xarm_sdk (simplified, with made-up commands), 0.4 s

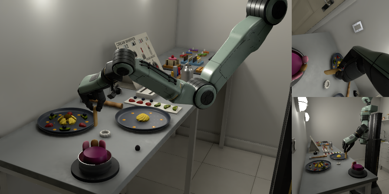R 614 369 185, 12 -42 -90, 99 12 7, 0, tips 20 42 149, 22 67 151, 8 53 78, -13 50 70. Base. Camera 35 1364 672, 33 -87 -36, -93 -37 3
arm.set_servo_cartesian([614.5, 369.0, 185.1, 175.4, 25.5, 95.1])
arm.set_gripper_position(0)
arm.move_thumb(19.5, 42.3, 149.1)
arm.move_index(21.7, 66.7, 150.9)
arm.move_middle(8.3, 53.3, 77.8)
arm.move_ring(-13.2, 50.2, 69.6)
base.move(0.0, 0.0, 0.0)

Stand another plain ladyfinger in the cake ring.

arm.set_servo_cartesian([604.7, 466.8, 181.5, 175.3, 25.1, 97.1])
arm.move_thumb(20.4, 50.5, 147.0)
arm.move_index(22.8, 58.6, 148.5)
arm.move_middle(8.3, 53.3, 77.7)
arm.move_ring(-13.2, 49.8, 70.3)
base.move(0.1, 0.0, 0.0)
